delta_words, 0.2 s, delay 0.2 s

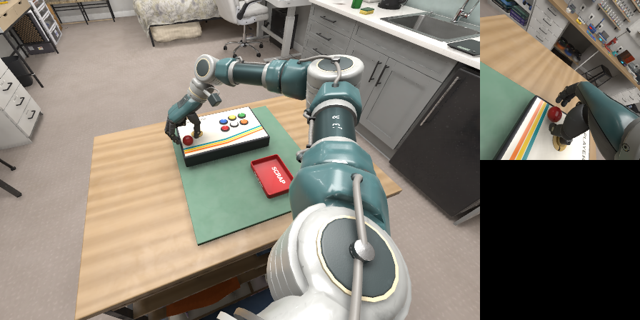R -172 462 524, -1 100 0, -95 -1 -32, 44, tips 15 17 125, 24 76 126, 6 76 126, -10 41 66, -21 39 59. Head -56 47. Camera 557, 0 74 68, 100 0 0

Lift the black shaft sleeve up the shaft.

R right 1 up 30 tipaway 0 open 1t500499500i500500500m500499500r500500500l500500500
